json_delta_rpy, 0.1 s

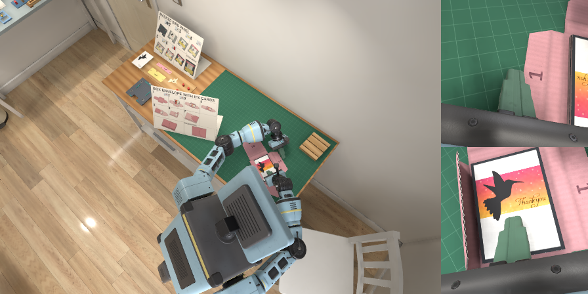R 497 237 845, 1 63 -78, 100 0 1, 0. L 628 294 836, 1 -71 -71, -100 -1 -1, 0. Base. Camera 113 -145 2399, 12 39 -91, 91 -42 -6

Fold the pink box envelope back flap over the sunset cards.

{"left": {"position": {"x": -2.1, "y": -0.5, "z": 0.0}}}
